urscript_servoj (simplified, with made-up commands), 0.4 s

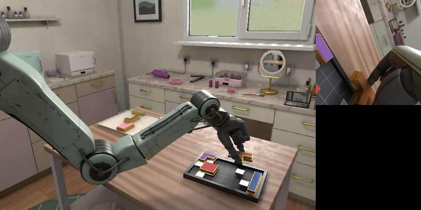R joints 50 27 92 8 -73 -55, 541 -541 71, -4 -49 -87, 100 -8 0, 28, tips 21 23 148, 20 87 150, 8 54 76, -13 51 67. Torso joints 637. Base. Camera -239 -572 520, 87 37 -33, 39 -92 -3
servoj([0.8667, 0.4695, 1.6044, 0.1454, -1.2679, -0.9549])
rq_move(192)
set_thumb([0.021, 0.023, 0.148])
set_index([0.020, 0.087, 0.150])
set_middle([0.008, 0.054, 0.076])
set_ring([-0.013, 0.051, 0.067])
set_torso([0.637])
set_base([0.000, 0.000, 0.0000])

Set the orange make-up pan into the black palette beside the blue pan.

servoj([0.8986, 0.4938, 1.5370, 0.0907, -1.2171, -0.9006])
rq_move(226)
set_thumb([0.022, 0.039, 0.145])
set_index([0.022, 0.072, 0.146])
set_ring([-0.013, 0.051, 0.068])
set_base([0.000, 0.000, 0.0002])
